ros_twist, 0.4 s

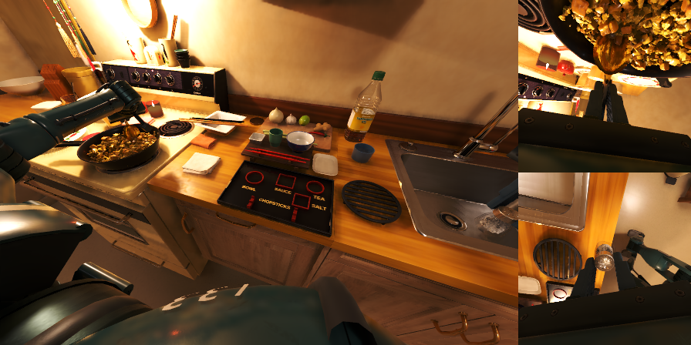R 404 -299 187, 1 0 -100, -91 -42 -1, 28. L 514 714 137, 29 77 -57, -94 35 -1, 8. Base. Head 20 42. Camera 108 29 422, 70 25 -67, 34 -94 0

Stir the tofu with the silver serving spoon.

right_twist: {linear: {x: 0.000, y: 0.000, z: 0.000}, angular: {x: 0.00, y: 0.00, z: 0.00}}
right_gripper: {position: 0.019}
left_twist: {linear: {x: -0.077, y: -0.069, z: 0.001}, angular: {x: 0.00, y: 0.00, z: 0.00}}
left_gripper: {position: 0.000}
cmd_vel: {linear: {x: 0.000, y: 0.000}, angular: {z: 0.000}}
head: {pan: 0.00, tilt: 0.00}
